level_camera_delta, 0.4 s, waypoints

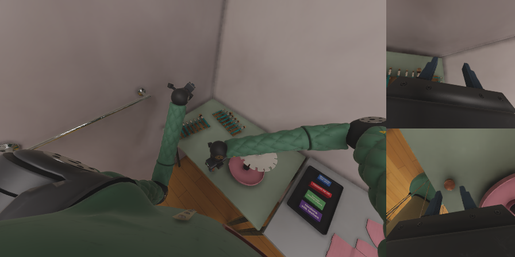R 124 754 319, 1 100 0, 84 0 54, 43. L -26 462 705, 18 37 91, 66 -73 17, 60. Base. Camera 1564, 0 77 64, 100 0 0

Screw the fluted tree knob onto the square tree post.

R495533505 L500500500500500500500 B500500500
